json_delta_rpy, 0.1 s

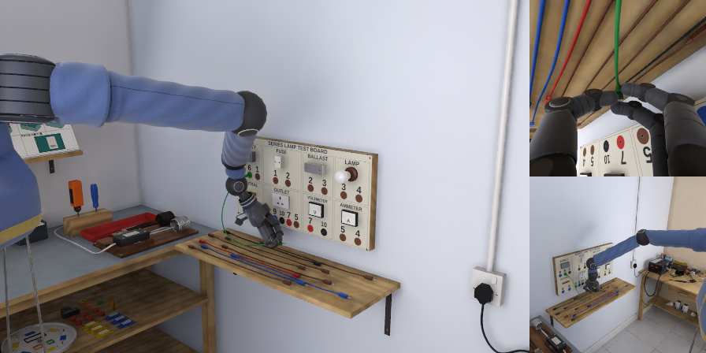R 943 -507 879, 25 -48 -84, 96 19 18, 0, tips 0 -11 160, 15 14 162, -15 0 157. Base. Camera -832 -1059 1577, 92 31 -24, 32 -95 -1

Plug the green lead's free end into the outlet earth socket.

{"arm": {"position": {"x": -2.8, "y": -4.5, "z": -7.3}, "rotation": {"roll": 0.3, "pitch": 0.3, "yaw": -3.9}}}
